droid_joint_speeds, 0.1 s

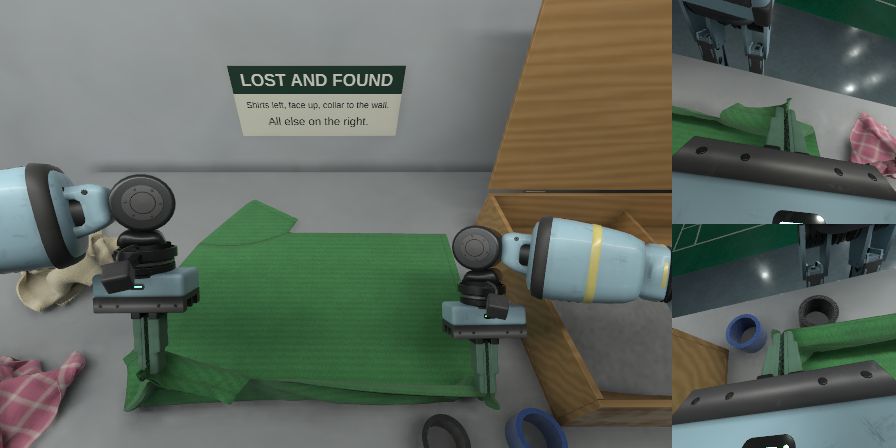R joints 88 43 -101 98 115 -99 53, 294 -231 94, -76 -1 -64, -2 100 1, 3. L joints 102 51 -100 112 120 -99 61, 292 241 189, -67 -1 -74, -1 100 0, 3. Torso joints 484. Base. Head 0 46. Camera 138 0 607, 70 0 -72, 0 -100 0

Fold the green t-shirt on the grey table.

[-0.03, 0.07, -0.02, 0.15, -0.02, 0.06, 0.08, 0.99, 0.08, 0.04, -0.12, 0.15, 0.02, 0.11, 0.05, 0.99, 0.002, 0.043, 0.000, -0.01, 0.00, 0.00]
